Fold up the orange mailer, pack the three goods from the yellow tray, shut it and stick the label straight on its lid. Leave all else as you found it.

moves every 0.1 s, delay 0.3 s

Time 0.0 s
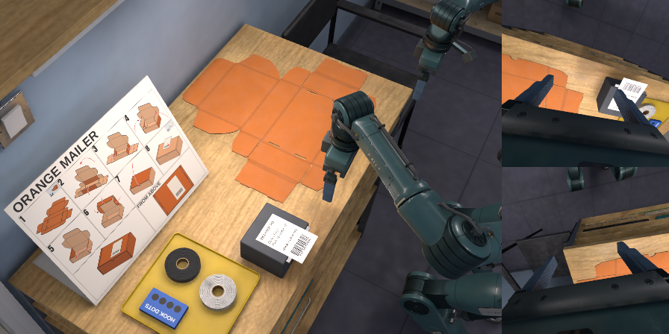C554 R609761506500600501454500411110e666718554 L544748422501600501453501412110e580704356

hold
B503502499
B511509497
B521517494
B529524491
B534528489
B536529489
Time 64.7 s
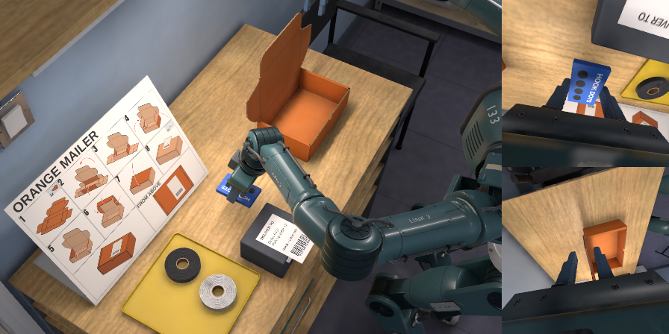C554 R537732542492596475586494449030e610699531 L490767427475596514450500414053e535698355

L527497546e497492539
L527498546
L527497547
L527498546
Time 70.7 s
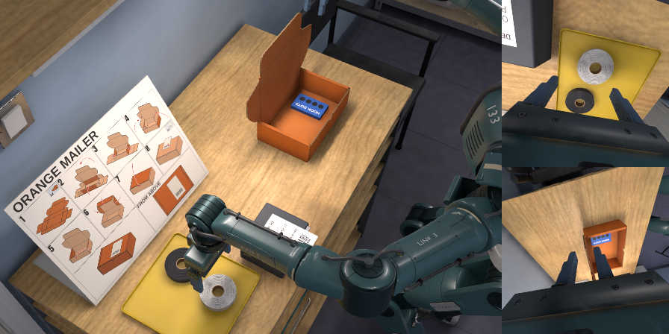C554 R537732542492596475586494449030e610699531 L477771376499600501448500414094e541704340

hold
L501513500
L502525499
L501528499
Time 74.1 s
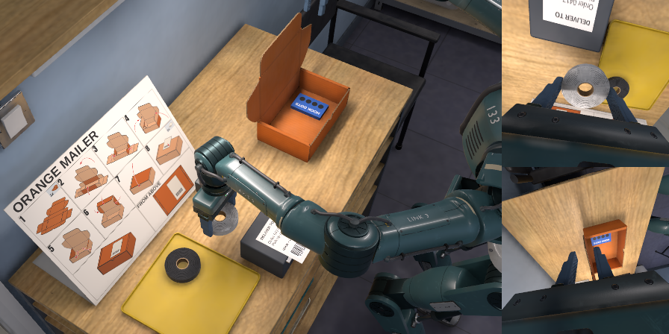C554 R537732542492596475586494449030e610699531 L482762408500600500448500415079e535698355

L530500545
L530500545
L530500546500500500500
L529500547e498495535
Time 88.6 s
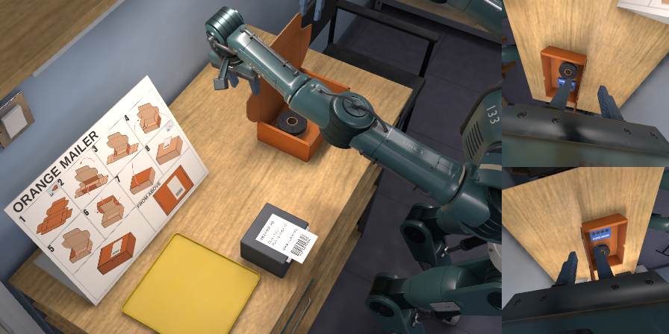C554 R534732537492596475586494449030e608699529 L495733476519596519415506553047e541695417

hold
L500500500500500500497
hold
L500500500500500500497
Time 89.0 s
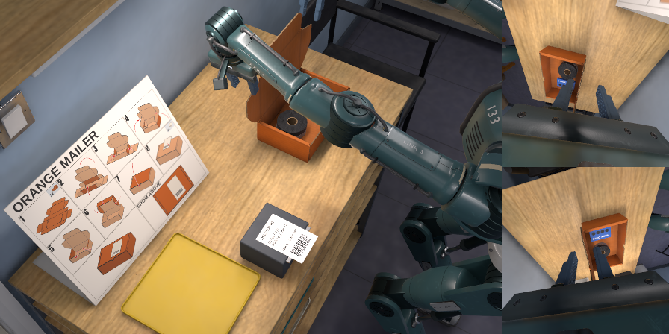C554 R534732537492596474586494449030e608699529 L494733475518596520415505553041e541695418

hold
L500500500500500500497
R499503499501500501500 L501503501500500501494
R498511497501500502500 L503510502501499502500
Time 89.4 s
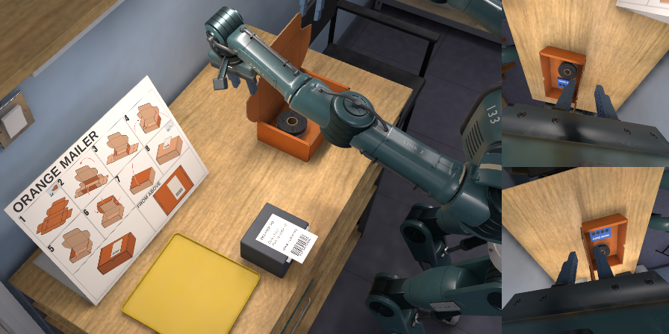C554 R534732537492596474586494449030e608699529 L494733475518596520415505553035e541695418

R497517495501500503500e509509513 L506517502502499503500
R496520494501500502490 L507520503501499502490
R497521495501501501500 L506521504501499501500
R498517496501501501500 L504517504501500501500
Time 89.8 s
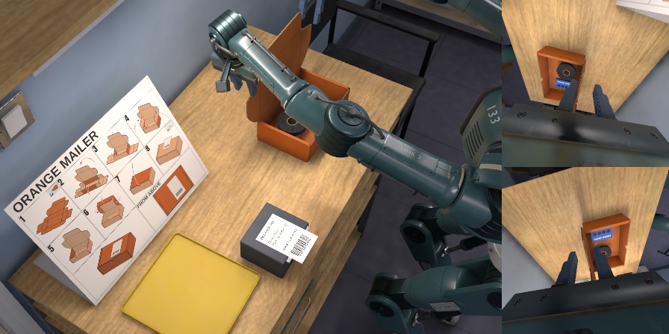C554 R533734536490596475586496449030e609701531 L495735476517596520415504552029e538696413

R499508498
hold
hold
R500500500500500500480 L500500500500500500480
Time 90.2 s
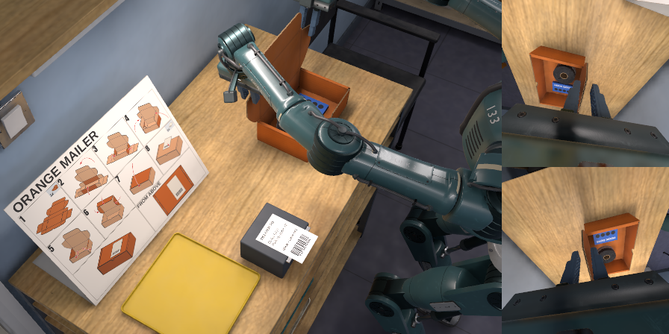C554 R532743534488597477586499448020e612705534 L498744477514597522414501552019e534699405

hold
hold
hold
hold
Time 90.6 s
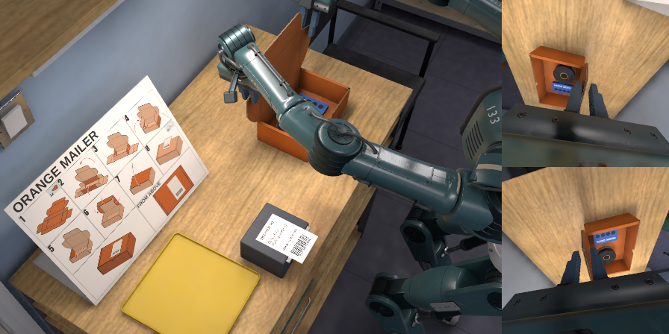C554 R532743534487597477586499448019e612705535 L498744477514597522414501552014e534700405

hold
R501500500500503500500 L501500500500496501500
R503500498501510501500 L503500498501489502500e495494483
R505500496501516502500 L505500497501485502500
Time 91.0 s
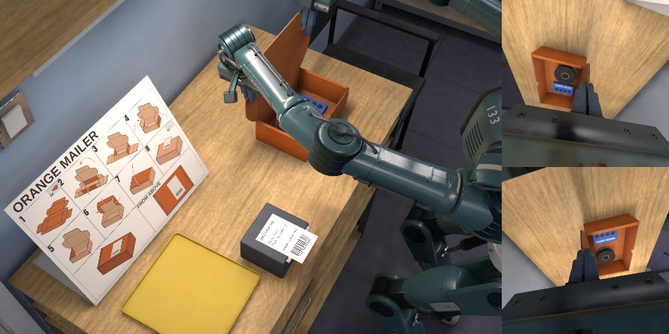C554 R532743534487597477586499448002e612705535 L498744477514597522414501552002e534700405

R507500495501517501500 L507500497502483502500
R506501495500517501500 L507500498502483502500
R505501496500517501500 L506500498502483502500
R505501495500517501500e512498508 L506501499502483502500
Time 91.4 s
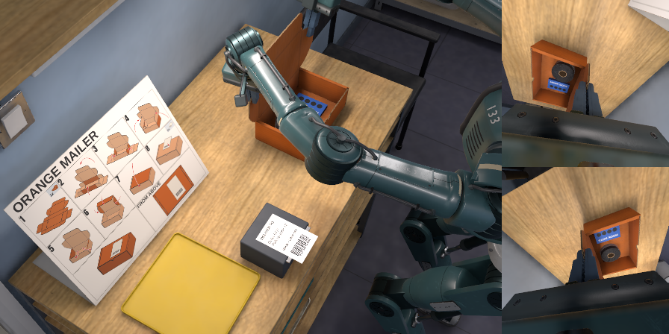C554 R533743533481596481576502435002e616706539 L499744476509596525407499536002e533698399

R505501494501517502500 L506501499503483502500e500492484
R505501494501517503500 L507501499503483503500
R505502494501517503500 L508501499503483503500
R505502494500516503500 L508501499504484503500
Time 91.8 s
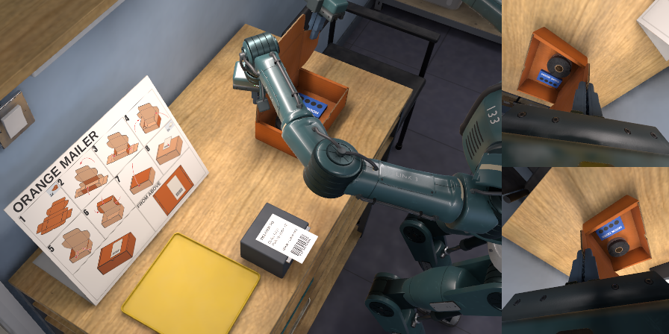C554 R536743531474596488557505418002e623707544 L502744475499596528401496511002e532697391

R505502493500516503500 L508501499504484503500
R505502493500517503500 L507501500504484503500
R504502493500517503500 L507501501504484503500
R504503493500516504500 L508501501505484503500e502492496
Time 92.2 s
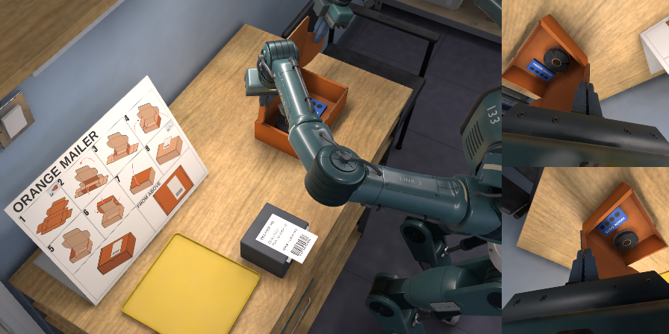C554 R538744528466594496534509406002e629707547 L506745475488594531401492486002e532693385

R504503493500516504500 L508501501505484503500e503490496
R504503492499516504500 L508501501505484503500
R503503492499516504500 L507502501506484503500
R503504492499515505500 L507502501506484503500
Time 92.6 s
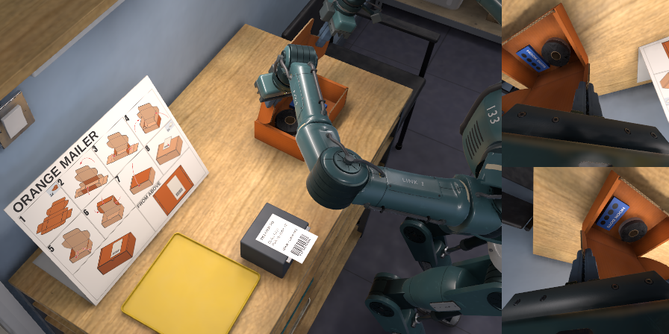C554 R540744525459591506509510401002e632707549 L509745474477592532408490461002e533691382

R503504493499515505500 L507502502506485503500
R503504493499515505500 L507502502506485503500
R502504492499515506500e496500498 L507502502507485503500
R502505492499515507500e496500498 L507503502507485504500
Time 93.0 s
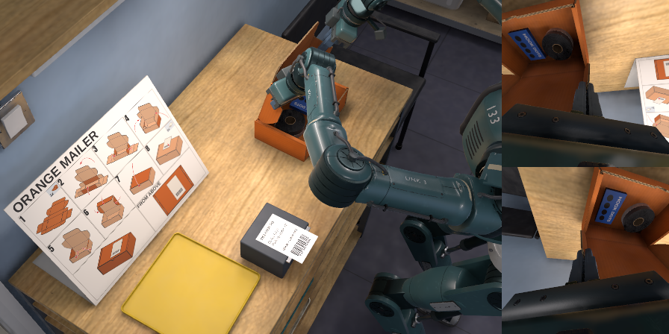C554 R541745522454587515484509402002e633707549 L513747474466588532421492439002e533688381

R503505492499514508500e496502498 L507503502508486505500
R504506492500513509500 L508504502509487506500
R504507492500513509500 L508505501509487506500e501498509
R504509492501511510500 L508507501509489508500
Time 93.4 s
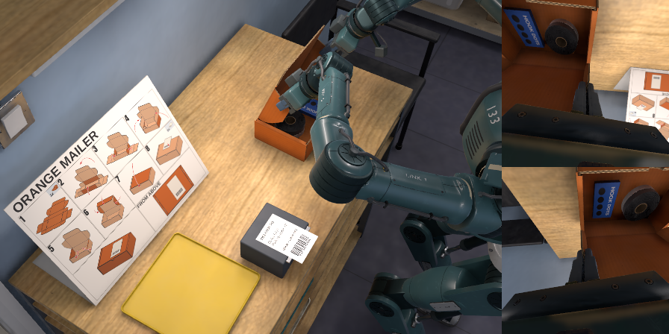C554 R543747519449582526461504408002e632708549 L516748474455583532437496422002e534687383

R506510493503507512500 L508508500510492510500
R507512493505504513500 L509510498510496513500
R507513493507502513500 L508511497509498515500
R507514494508501513500 L507512498509499515500
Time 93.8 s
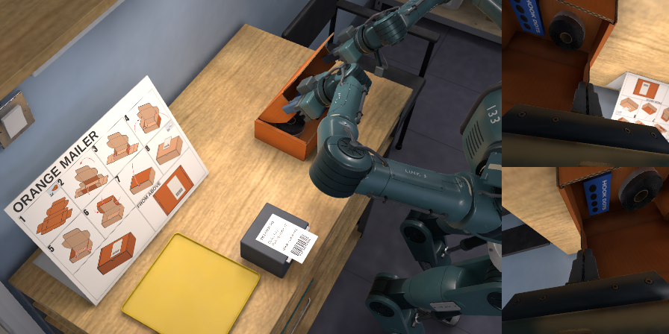C554 R545750516442573536445497417002e631711549 L520751474442574534453503412002e534687385

R507515495509500513500 L507513498508500516500e498516516
R505516495509499513500 L507514498508500516500e499517520
R505516495509499514500 L506514498508500516500e499521520
R504516496509499513500e496518495 L504514499508500516500e499524521
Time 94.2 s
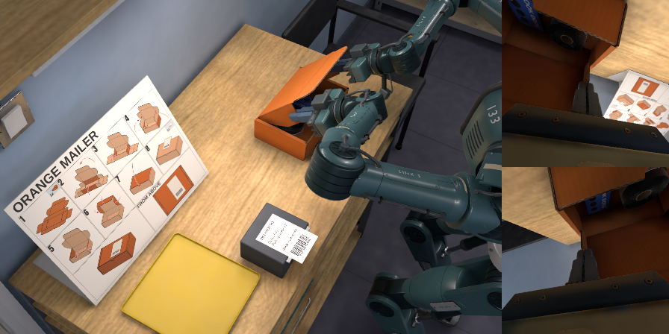C554 R548755514429554545443493418002e632717549 L523756472428555542454507411002e532693388

R503516496509499513500e495519494 L504515499508500516500e499530521
R502513496507499510500e496516495 L503511500506499512512e499527515
L501505501503499507500e500516507
hold
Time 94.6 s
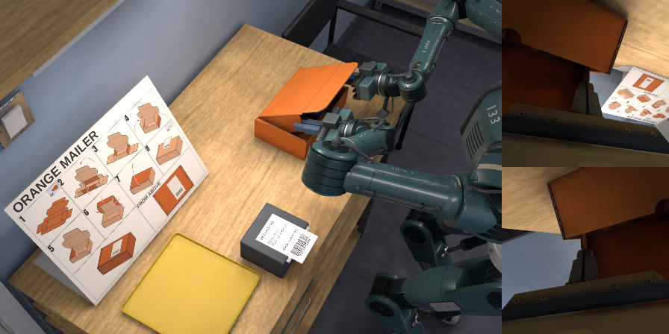C554 R550761513420531551445492417002e632726548 L525763471418532548453508412002e531702395

R500501500500500500500
L507498495499500500514
L522494485499501498500e500496498
L521492480497502495500e498490488
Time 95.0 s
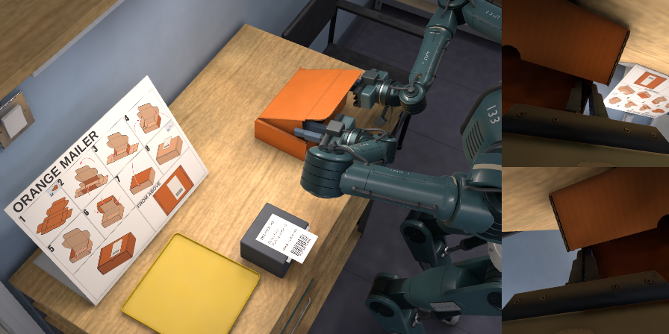C554 R551764512418523552445492417002e631730547 L526765471415523548452508412014e531709398

L504494481493503490500e496482469
L491496482492504486500e497474455
L488496482491505485500e501477449
L489496483491505485500e503486445
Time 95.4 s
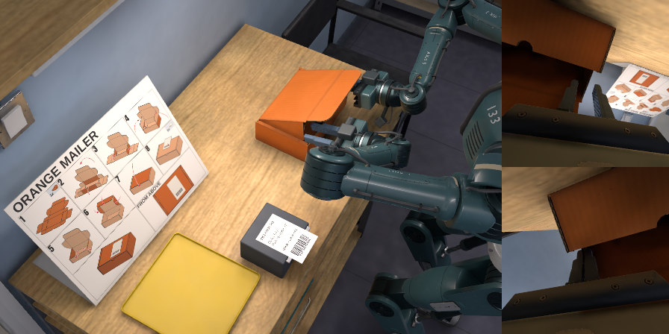C554 R551764512417523552446492416002e631730547 L533762465418530549451508413028e531707396

L489496483491505485500e507490448
L488496485492507485508e511487453
L485496490493508485500
L483495499496511486500
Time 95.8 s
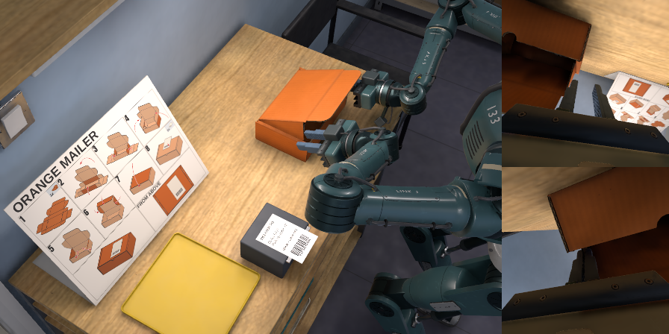C554 R551764512417522552446492416002e631730547 L528761458429551549447508416028e531698374

L481494509499513488500e508497480
L480493515501515490500e504501489
L479493518502516490500e501500497
L479492519503516490500e498503503
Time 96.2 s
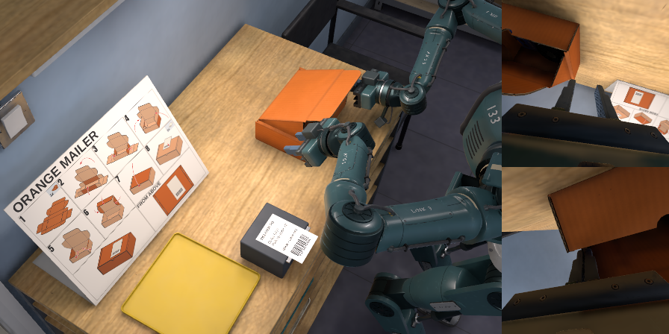C554 R551764512417522552446492417002e631730547 L521758454452570553437514424036e536693357

L481493519503515490500e494512507
L484496524502515490540e490518517
L490500533500515489540
L497505541499514489540
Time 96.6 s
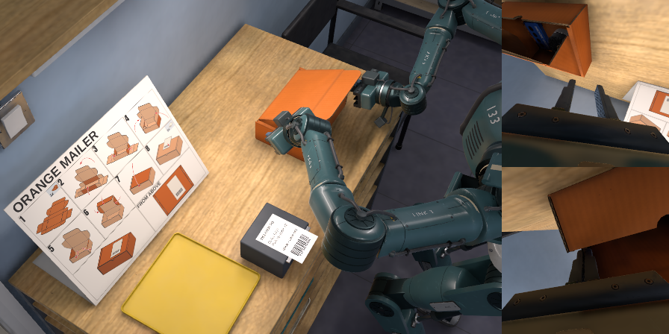C554 R551764512417522552445492417002e631730547 L512754463476573564425528441036e536693355

L503509547498512489540
L505511550497511489534
L506511551496511490500
L506518544496509491500
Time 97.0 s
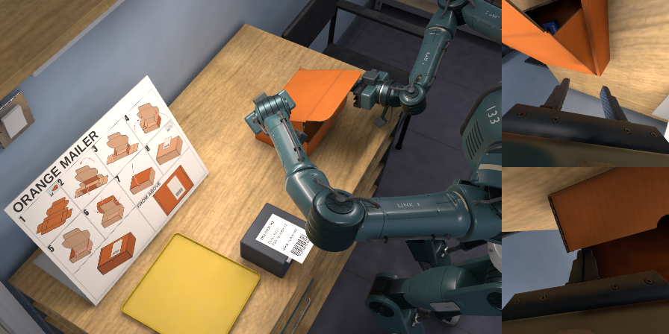C554 R551764512418522552445492417002e631730547 L508755478502574567420541457061e531701368

L504531533498506493500e508522552
L501530519499503496500e508518532
L499515507
hold
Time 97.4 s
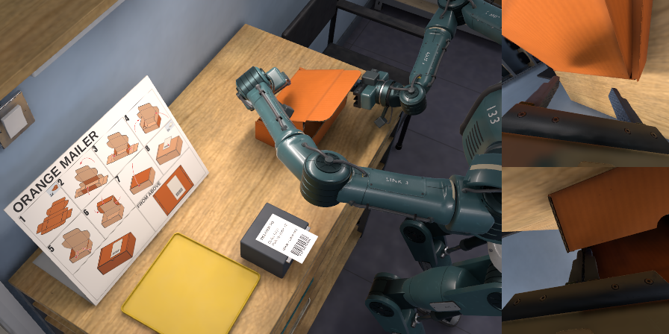C554 R551764512418522552445492417002e631730547 L511762499524576561421552467090e531711396

hold
hold
L504501497505501498500
L508502494509501495500
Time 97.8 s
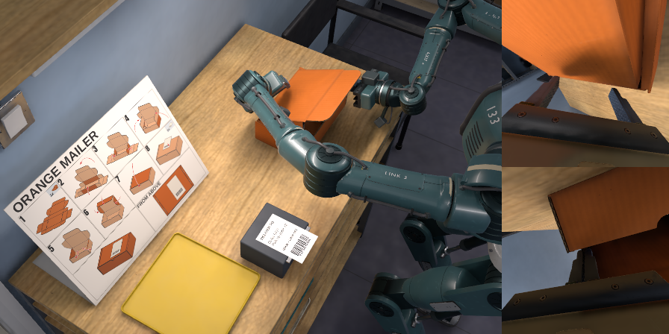C554 R551764512418522552445492417002e631730547 L511768502527575560421553468090e533716404

L508503493507501496500
R500501500499500500512 L507503496503501498500
L504502499501500499500
hold
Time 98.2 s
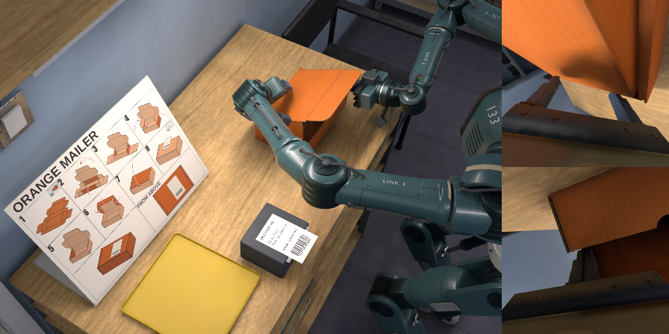C554 R551764512418522552445492417002e631730547 L513769500531569565424559473090e532719399

L500501499
R502499498500500500514
R516495492500500498500
R528492487498499496500e506497503
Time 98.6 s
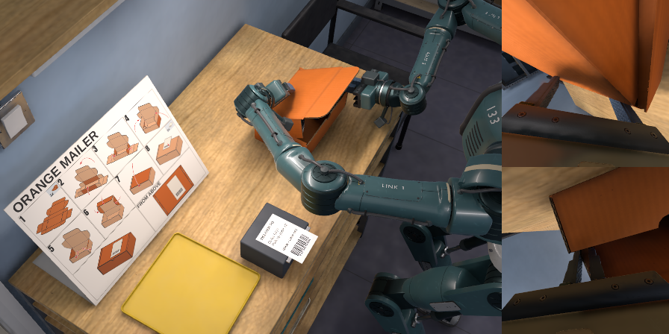C554 R551764512418523552445492417014e631730547 L515769500531568567424560475090e531720396

R525494498496499491500e514489509
R517498511494498486500e523481513
R512500517492498483500
R512500517491498483500
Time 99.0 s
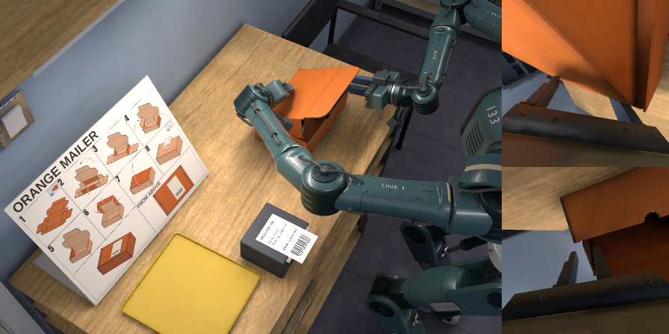C554 R559762508418528550446492416028e633730547 L515769499532568567424560475090e531720396

R512499517492498483500
R512499517492498483500 L500501500499500501500
R513500514492498483500 L500504500495500503500
R514500509492498483500 L500507500491499506500
